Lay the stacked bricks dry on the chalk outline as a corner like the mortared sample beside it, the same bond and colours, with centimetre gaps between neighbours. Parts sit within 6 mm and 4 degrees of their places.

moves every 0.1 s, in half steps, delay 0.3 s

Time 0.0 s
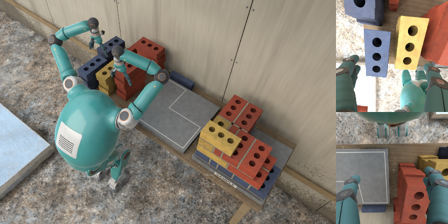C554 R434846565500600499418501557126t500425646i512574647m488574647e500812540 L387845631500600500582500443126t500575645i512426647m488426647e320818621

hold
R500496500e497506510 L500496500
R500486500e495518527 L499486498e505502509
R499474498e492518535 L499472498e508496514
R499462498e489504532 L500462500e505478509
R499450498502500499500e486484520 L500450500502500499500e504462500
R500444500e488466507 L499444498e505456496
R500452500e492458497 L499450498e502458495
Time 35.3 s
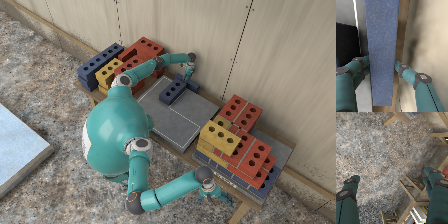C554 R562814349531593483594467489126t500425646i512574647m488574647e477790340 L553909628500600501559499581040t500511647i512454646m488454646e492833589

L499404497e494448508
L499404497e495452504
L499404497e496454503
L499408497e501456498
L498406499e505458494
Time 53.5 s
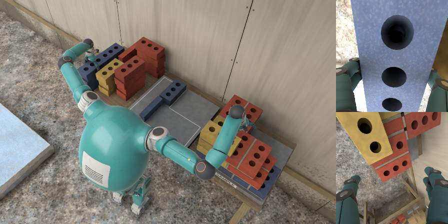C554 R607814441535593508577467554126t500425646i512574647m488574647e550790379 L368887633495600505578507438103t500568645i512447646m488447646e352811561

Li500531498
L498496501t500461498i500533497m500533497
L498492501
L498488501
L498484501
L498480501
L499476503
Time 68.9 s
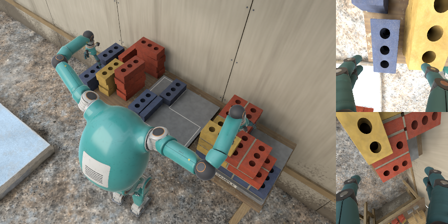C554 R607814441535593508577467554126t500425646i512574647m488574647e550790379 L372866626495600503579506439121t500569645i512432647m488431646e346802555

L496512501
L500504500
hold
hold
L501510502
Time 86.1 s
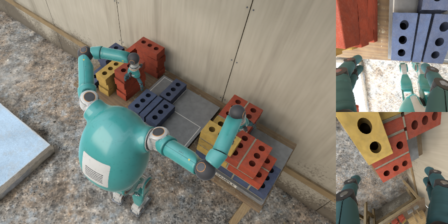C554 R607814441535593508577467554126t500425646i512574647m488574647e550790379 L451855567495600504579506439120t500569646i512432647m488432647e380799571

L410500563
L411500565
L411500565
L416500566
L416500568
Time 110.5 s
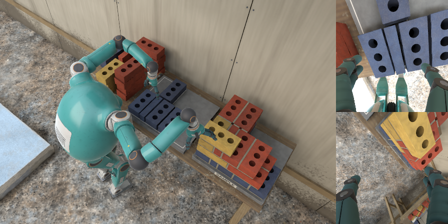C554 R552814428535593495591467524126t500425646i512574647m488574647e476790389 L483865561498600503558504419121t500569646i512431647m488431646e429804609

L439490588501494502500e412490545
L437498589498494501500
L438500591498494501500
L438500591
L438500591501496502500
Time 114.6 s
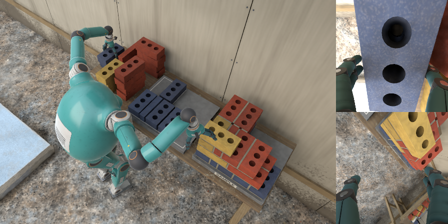C554 R552814428535593495591467524126t500425646i512574647m488574647e476790389 L394902689495600503577506437121t500569646i512431647m488431646e356817631

hold
Lt500495500i500504500m500505500
Lt500494500i500505500m500506500
Li500505500m500506500
Lt500497500i500505500m500506500
Lt500503500i500505500m500506500
Li500505500m500506500
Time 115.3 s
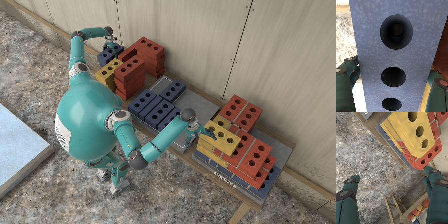C554 R552814428535593495591467524126t500425646i512574647m488574647e476790389 L394903689495600504577506437112t500565646i512436647m488436646e357817631

Li500505500m500506500
Li500505500m500506500
Li500505500m500506500
Li500505500m500506500
Li500505500m500501500
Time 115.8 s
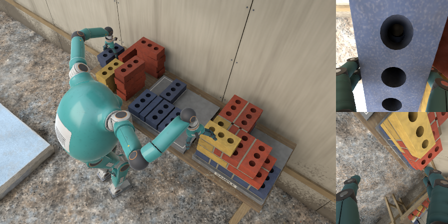C554 R552814428535593495591467524126t500425646i512574647m488574647e476790389 L394903689495600504577506437107t500567646i512442647m488445646e357817631

Li500505500
Lt500490501m500506501
Lt500475502i500514501m500517501
Lt500462500i500525499m500528499
Lt500461499i500530498m500532497
Lt500461498i500532497m500534496
L498494501
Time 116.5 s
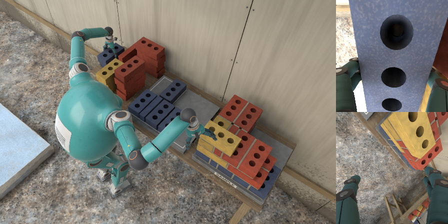C554 R552814428535593495591467524126t500425646i512574647m488574647e476790389 L394903689495600504577506437098t500562646i512447647m488448646e357817631

L498490501
L498486501i500533497
L498482501
L498478501
L498474501
L501470502t500460497i500531497m500532496
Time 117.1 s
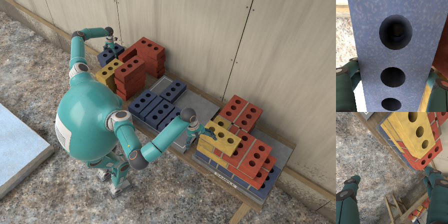C554 R552814428535593495591467524126t500425646i512574647m488574647e476790389 L394903689494600504577507437096t500561646i512447647m488448647e357817631

L504468499
L503468497
L502452499
L502442499
L502442499
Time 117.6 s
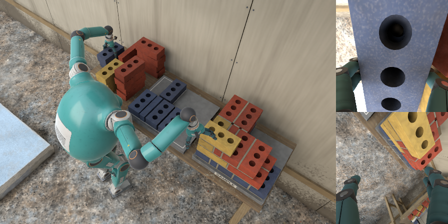C554 R551813428536593495591466524126t500425646i512574647m488574647e476790389 L393901689495600503577506437096t500561646i512447647m488448647e356816630

L500444497
L500440497
L500436497
L500436497
L502438496
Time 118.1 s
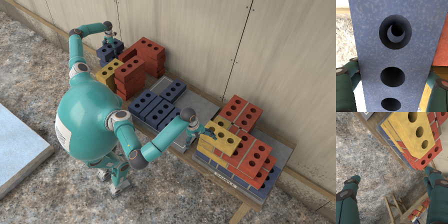C554 R551813428535593495591467524126t500425646i512574647m488574647e476790389 L394890690495600504577506437096t500561646i512447647m488447647e354812630

L502438496
L500438497
L502438499
L502438496
L502438496
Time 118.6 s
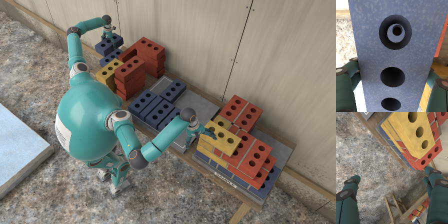C554 R552814428535593495591467524126t500425646i512574647m488574647e476790389 L393876689495600504577506437096t500561646i512447647m488447647e352807628

L500438494
L503438492
L516436473
L530438450
L545440427
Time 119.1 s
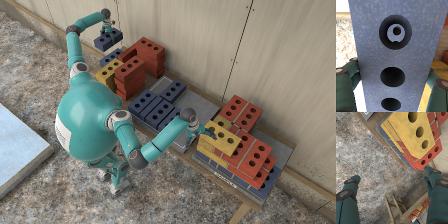C554 R552814428535593495591467524126t500425646i512574647m488574647e476790389 L393863689495600504577506437096t500561646i512447647m488447647e351804628

L553444414
L562448409499498498500e498482494
L564454412e509482498
L571464414e518490503
L574472414e531496508
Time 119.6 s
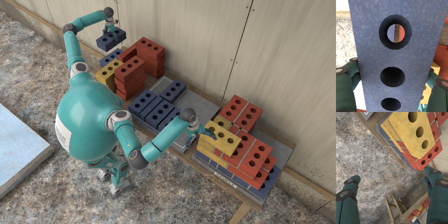C554 R551814428535593495591467524126t500425646i512574647m488574647e476790389 L404851673495600504577507437096t500561646i512447647m488447646e348799626

L575478419e539500511
L576482423e550498512
L582484426e560494511
L584486429e569498512
L587486432499498498500e574500509
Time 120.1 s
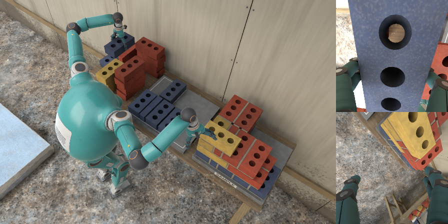C554 R552814428535593495591467524126t500425646i512574647m488574647e476790390 L423847651495600504578507438096t500561646i512447647m488447646e354797627

L586486438e583498504
L590486442e588502500
L592482447e593498494
L596486448500500500500e599494486
L597486453e598496478
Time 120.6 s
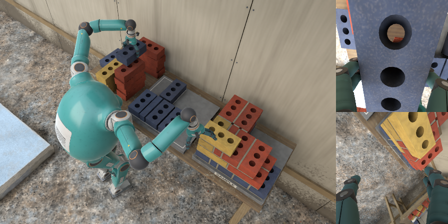C554 R552814428535593495591467524126t500425646i512574647m488574647e476790390 L446847633495600504579506439096t500561646i512447647m488447646e373798630

L598484457e597498471
L601486460e600498463
L603494463502498499500e598500454
L600506469e594510450
L585530476e577522454
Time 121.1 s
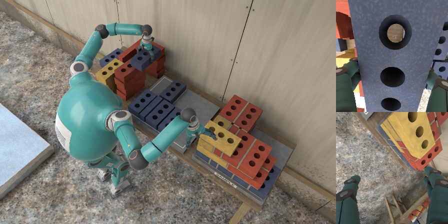C554 R552814428535593495591467524126t500425646i512574647m488574647e476789389 L473847621494600503579507439096t500561646i512447647m488447646e400799625

L563554485e556532464
L533570492e528536483
L510574499e506538500
L498578501e497540508
L497576500e497538505
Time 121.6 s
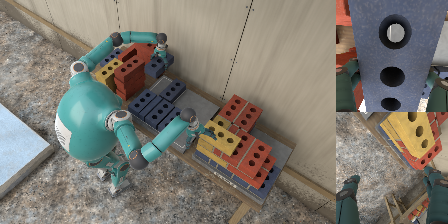C554 R552814428535593495591467524126t500425646i512574647m488574647e476790389 L496859615494600503579507439096t500561645i512447647m488447646e424804613

L499572498e500538503
L499562498e500532500
L497544497e500524500
L499516498e498510501
L499496498e498500501
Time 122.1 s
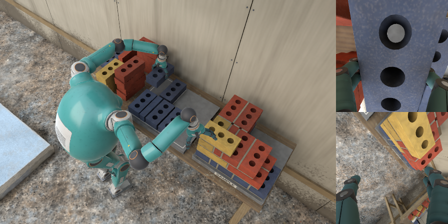C554 R552814428535593495591467524126t500425646i512574647m488574647e476790389 L497883615494600504579507439096t500561645i512447647m488447646e426817613

Le498496501
hold
hold
hold
hold
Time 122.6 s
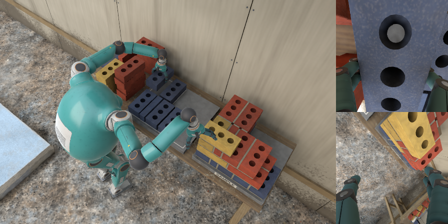C554 R552814428535593495591467524126t500425646i512574647m488574647e476790389 L497890615494600504579507440096t500561645i512447647m488447646e426821613

L499492496
L498502494502502499500
L497518497
L499526498500500500500
L499534498
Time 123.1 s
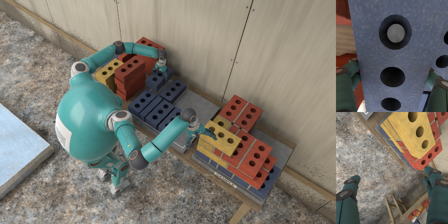C554 R552814428535593495591467524126t500425646i512574647m488574647e476790389 L496891615494600504579507439096t500561646i512447647m488447646e426822613

L500532497
L500532497
L500530497
L500520500
L500508500
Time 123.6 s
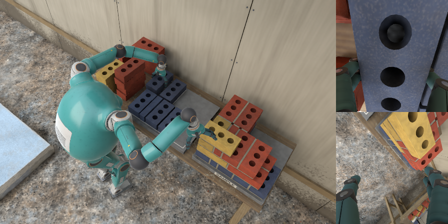C554 R552814428535593495591467524126t500425646i512574647m488574647e476790389 L496903615494600504579507439096t500561646i512447647m488447646e427828612

hold
L499488498
hold
hold
L499500498500500500500t500480501i500516500m500517500
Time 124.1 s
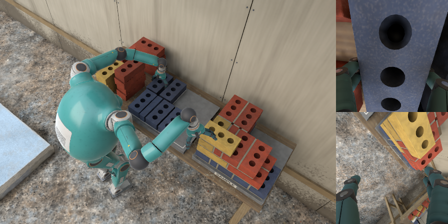C554 R552814428535593495591467524126t500425646i512574647m488574647e476790389 L496910615494600504579507439096t500561645i512447647m488447646e428832610

Lt500499500i500500501m500500501
Lt500502500i500499500m500499500
Lt500502500i500497500m500497500
L497500500t500503500i500497500m500497500
Lt500506500i500492500m500491500
Lt500504500m500492500
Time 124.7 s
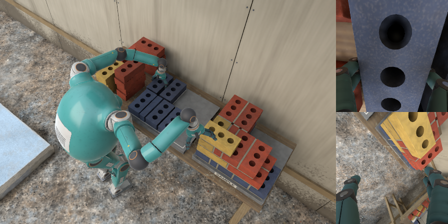C554 R552814428535593495591467524126t500425646i512574647m488574647e476790389 L497910614494600505579508439100t500563645i512445647m488445647e428832610

Lt500500501
Lt500497501m500498500
hold
L500492500t500498500
L500480500
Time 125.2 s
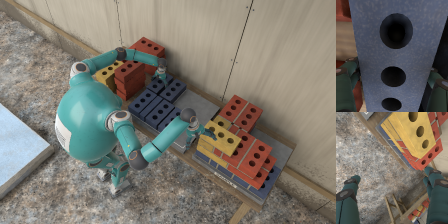C554 R552814428535593495591467524126t500425646i512574647m488574647e476790390 L496910614494600504579507439113t500567645i512437647m488437647e428832610

L498470501495500494500
L497466503487500482500
L498468501480500475500e446484544
L503474497478500472500
L512482492482500479500
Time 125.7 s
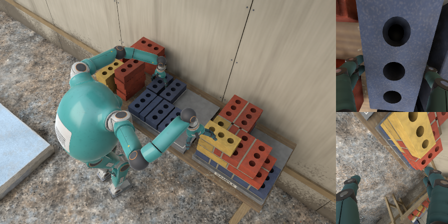C554 R552814428535593495591467524126t500425646i512574647m488574647e476790389 L496905614498600502579503439111t500565646i512437647m488436647e426831612

L519492486
L519496486497500497500
L514498488m500503500
L509498492i500507501m500507501
L509498492i500509502m500509502
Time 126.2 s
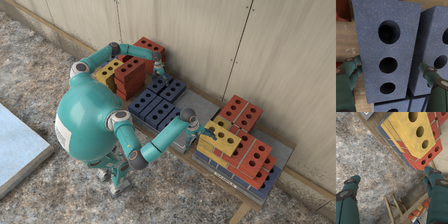C554 R551814428535593495591467524126t500425646i512574647m488574647e476790389 L499901613514598488578481440115t500565646i512432646m488432646e417829619

Li500511502m500510502
Li500512503m500512503
L509496492i500513503m500513503
Li500514503m500514503
L509498492i500514503m500514503
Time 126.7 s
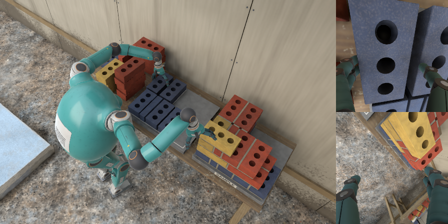C554 R551814428535593495591467524126t500425646i512574647m488574647e476790390 L499901612515598488578481440117t500565646i512430645m488430645e418830619

L509498492i500514503m500514503
L508498491
L508498491i500513503m500512503
L508498491i500512502m500512502
L509498492m500511502
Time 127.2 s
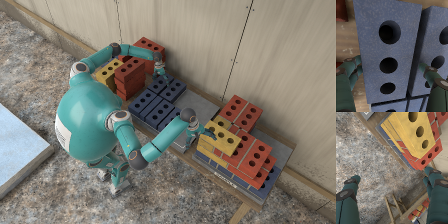C554 R551814428535593495591467524126t500425646i512574647m488574647e476790389 L500901612515598488578481440112t500565646i512436646m488436646e418830618

L502496496
L491494505i500509501m500509501
L488494508i500507501m500507501
L493496504i500504501m500503501
Li500499500m500499500
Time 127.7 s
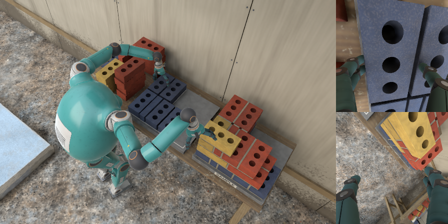C554 R552814428535593495591467524126t500425646i512574647m488574647e476790389 L500901612515598488578481440107t500565646i512441647m488441648e418830618

Li500496500m500494499
Li500494499m500492499
L498496501t500503500i500490499m500490499
L500488500i500491499
L500466500i500494499
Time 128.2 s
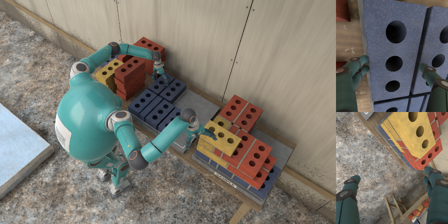C554 R552814428535593495591467524126t500425646i512574647m488574647e476790389 L498900613515598488578480440104t500565646i512443648m488443648e416829620

L500438500m500498499
L501416502
L500408500
L500406500
L500404500
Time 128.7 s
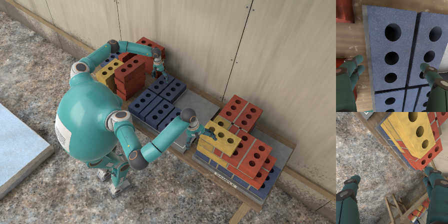C554 R552814428535593495591467524126t500425646i512574647m488574647e476790389 L498890613516598488578480440116t500568646i512434647m488434647e415825621

L494404505
L483404514501500502500
L466416527504500505500
L443436544505500509500
L428462555508502512500
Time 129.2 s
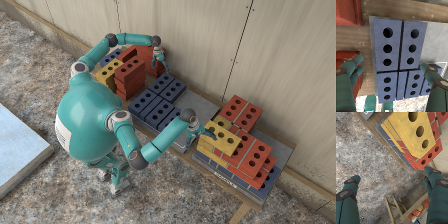C554 R552814428535593495591467524126t500425646i512574647m488574647e476790389 L497864614516598488578480440117t500568646i512434647m488434646e414813621

L421482561510502515500
L418496564512502516500
L418500564512502516500
L416502562510502515500e447488515
L418502564509502511500e442486513
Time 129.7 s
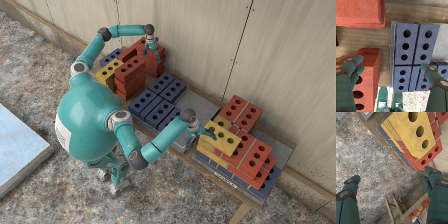C554 R552814428535593495591467524126t500425646i512574647m488574647e476790389 L479852627506600495578493438117t500568646i512434647m488434646e404804625

L418500564507500508500
L418500564504500505500
L418502564
L416498565500502500500
L416500565
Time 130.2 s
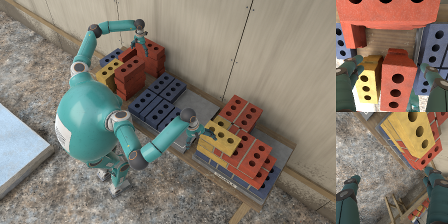C554 R552814428535593495591466524126t500425646i512574647m488574647e476790389 L456852645496600504578506437117t500568646i512434647m488434646e388801629

L416504565500502500500
L419518562
L424538559
L427554556501502502500
L431562552
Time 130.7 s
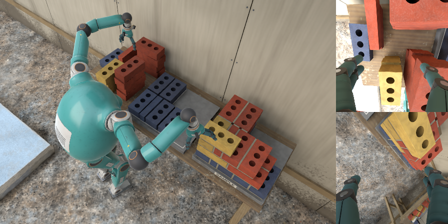C554 R551814428535593495591467524126t500425646i512574647m488574647e476790389 L433853662496600504577506436117t500568646i512434647m488434646e370801630

L434566549
L436568551
L436568551e483512499
L434568549500502500500
L439568548
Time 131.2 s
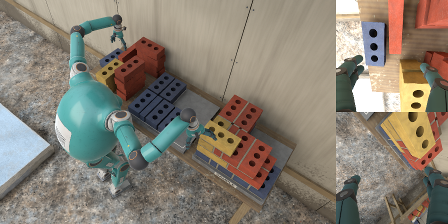C554 R552814428535593495591467524126t500425646i512574647m488574647e476790389 L414868677495600504576506435117t500568646i512434647m488434646e358805630

L445570543
L457562532
L476542518
L491520508
hold
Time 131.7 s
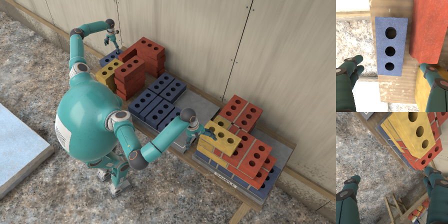C554 R551814428535593495591467524126t500425646i512574647m488574647e476790389 L397887690495600503575506435117t500568646i512434647m488434646e356811630

hold
L502500499
hold
L500506500
L501516502
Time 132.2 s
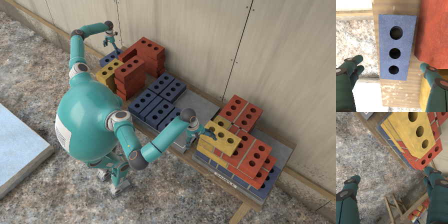C554 R552814428535593495591467524126t500425646i512574647m488574647e476790389 L395891691495600504575506435117t500568646i512434647m488434646e356814630

L501534502
L501552502
L498564501
L500568500502500499500
L500570500
L500570500
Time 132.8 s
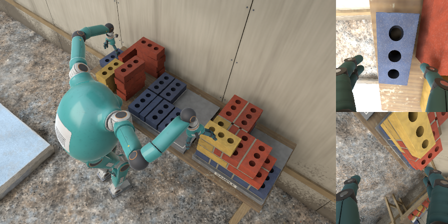C554 R552814428535593495591467524126t500425646i512574647m488574647e476790389 L396899691495600504576506435117t500568646i512434647m488434646e358818631

L500558500
L500540500
L500520500
L500508500
hold
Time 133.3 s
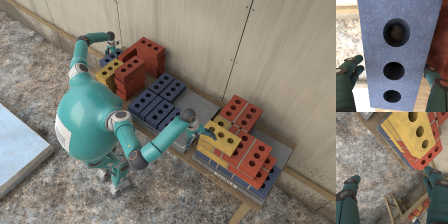C554 R552814428535593495591467524126t500425646i512574647m488574647e476790389 L396917692496600504576506435117t500568646i512434647m488434646e363828631

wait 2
Lt500494500i500505500m500505500
hold
Lm500505500
Lt500502500i500504500m500505500
Li500504500m500505500
